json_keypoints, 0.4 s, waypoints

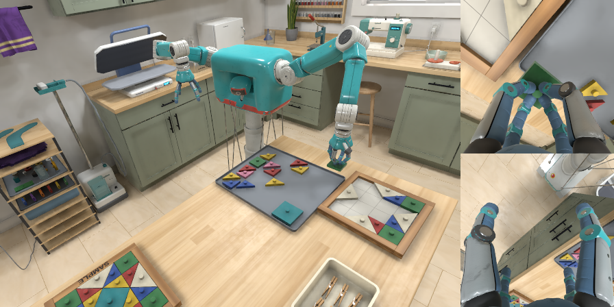R 417 -40 297, 0 0 -100, 0 100 0, 126, tips 0 -73 123, 72 0 123, 0 72 123, -72 0 123. L 229 636 90, 1 -1 -100, 100 -9 1, 10, tips 0 12 123, 12 0 123, 0 -11 123, -12 0 123. Base. Camera 1126 976 766, -56 -61 -56, -69 72 -10
{"right": {"points": [417.2, -39.8, 417.0, 416.8, -112.8, 297.0, 417.1, 33.3, 297.0], "thumb": [0.0, -72.6, 123.2], "index": [72.4, 0.0, 123.3], "middle": [0.0, 72.4, 123.3], "ring": [-72.4, 0.0, 123.3]}, "left": {"points": [228.2, 637.8, 210.0, 244.2, 634.7, 90.2, 214.2, 637.4, 89.9], "thumb": [0.0, 12.2, 122.8], "index": [12.0, 0.0, 122.6], "middle": [0.0, -11.3, 123.1], "ring": [-11.6, 0.0, 122.7]}, "base": [0.0, 0.0, 0.000]}

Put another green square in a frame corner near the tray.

{"right": {"points": [417.3, -39.8, 416.9, 417.0, -112.9, 296.9, 417.3, 33.2, 296.9]}, "left": {"points": [218.8, 723.7, 202.4, 229.0, 721.5, 82.5, 209.1, 723.5, 82.4], "thumb": [0.0, 5.9, 119.8], "index": [4.3, 0.0, 119.0], "middle": [0.0, -1.8, 118.3], "ring": [-2.8, 0.0, 118.2]}}
